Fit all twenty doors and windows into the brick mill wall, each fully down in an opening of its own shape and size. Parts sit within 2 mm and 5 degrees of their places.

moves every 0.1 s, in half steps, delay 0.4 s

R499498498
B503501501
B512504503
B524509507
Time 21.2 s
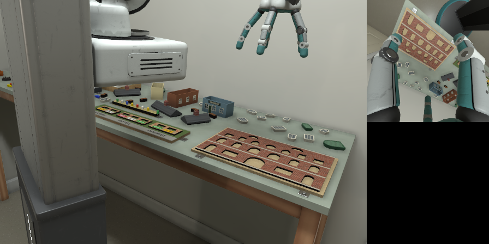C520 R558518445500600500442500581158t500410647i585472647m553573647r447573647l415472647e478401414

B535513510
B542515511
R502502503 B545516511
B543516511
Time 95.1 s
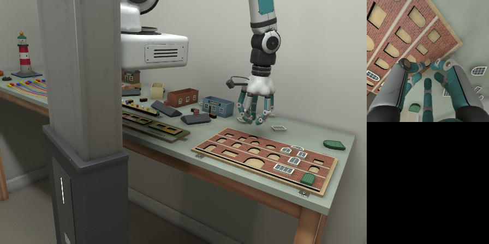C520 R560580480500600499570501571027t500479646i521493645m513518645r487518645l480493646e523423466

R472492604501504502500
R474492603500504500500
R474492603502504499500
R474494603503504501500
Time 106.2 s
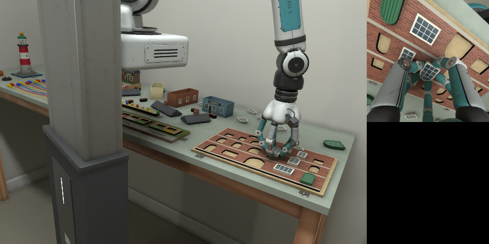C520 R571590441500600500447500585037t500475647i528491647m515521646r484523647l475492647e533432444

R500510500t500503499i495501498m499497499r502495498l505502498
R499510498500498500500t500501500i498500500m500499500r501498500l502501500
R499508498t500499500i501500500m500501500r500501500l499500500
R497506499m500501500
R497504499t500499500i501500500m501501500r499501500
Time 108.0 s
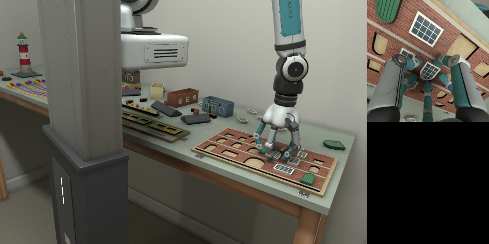C520 R571592441500600500446500584051t500466647i533489647m520527647r480527646l467490647e535434444

R585484546500518500500m503504500
R588490546500518500500
R591494547502518499500
R591498547502518499500
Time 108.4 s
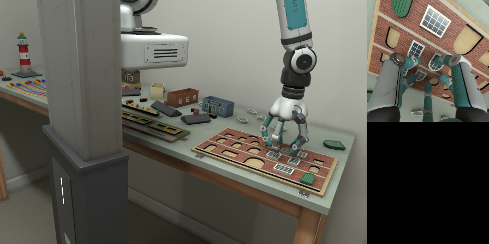C520 R578587445500600500451500587060t500461646i536488646m522530646r478530646l464488646e534433447

R588502546500520500500
R589508548500520500500
R588512546501518497500
R584514544501518497500
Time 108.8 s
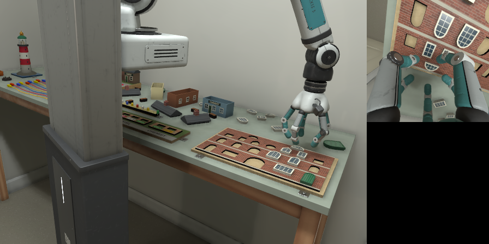C520 R598585455500600500463500593068t500458646i540487646m525534646r475534646l460487646e539439453

R572516538502516499500
R555516530502512499500
R534512518
R515506507499502498500
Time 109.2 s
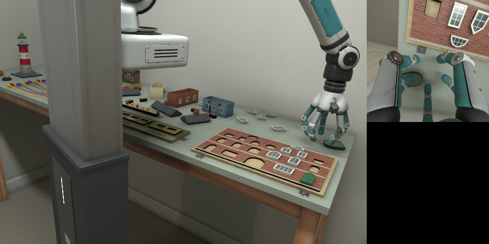C520 R617587465499600500476500597069t500458646i540487646m525534646r475534646l460487646e546453458

hold
R498498501
hold
hold
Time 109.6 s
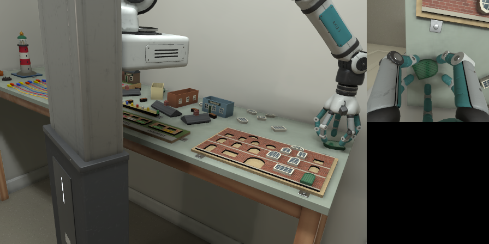C520 R630591472499600500485500599069t500458646i540487646m525534646r475534646l460487646e550466461

R499506498
R499514498
R499518498502502499500
R497514499t500501500i499500500m499499500r501499500l501500500
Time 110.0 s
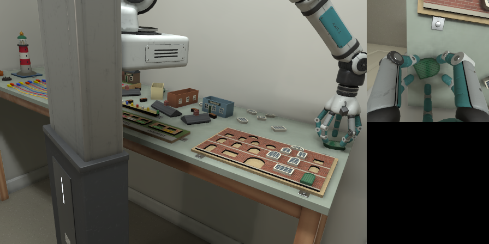C520 R631591472500600500485500599069t500458646i540487646m525534646r475534646l460487646e550467461

R496510498500500500500t500505500i496501500m497496500r503497500l504501500
R497504499
Rt500505500i496501500m497496500r503497500l504501500
Rt500505500i496501500m497496500r502496500l504501500
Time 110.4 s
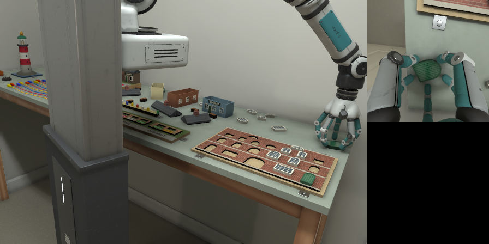C520 R631594472500600500486500599068t500458646i540487646m525534646r475534646l460487646e551469461

Rt500505500i496501500m497496500r502496500l504501500
Rt500499500i496501500m501500500r502496500l499500500
Rt500501499i499500500m499498499r501499500l501501500
R497492499t500505499i496502499m497495498r502497499l505502499
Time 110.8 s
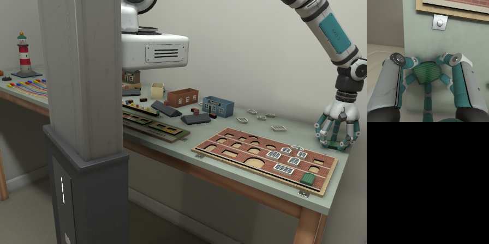C520 R631595472500600500486500599059t500463646i536488646m522530647r478531646l464488646e551470461

R493484497500502500500t500505499
R482474491500508500500
R466468482500514500500
R445468470500522500500l505501499
R427472461500528500500i496501498
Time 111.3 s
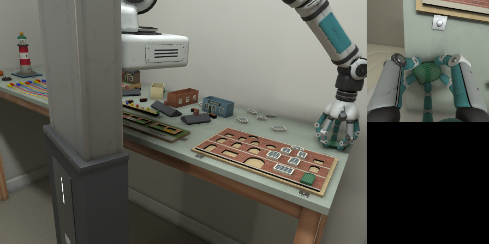C520 R631595472500600500486500599055t500465647i535489647m521530647r479529647l465489647e551470461

R416480456500534500500
R412484454500536500500
R411488452500536500500
R412488454498536501500
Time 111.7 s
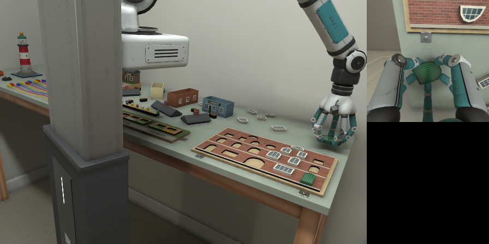C520 R622589467500600500499500600055t500465647i535489647m521530647r479529647l465489647e548459459

R412490454499536503500
R412492454501536502500
R412496454500536500500
R412498454498534501500
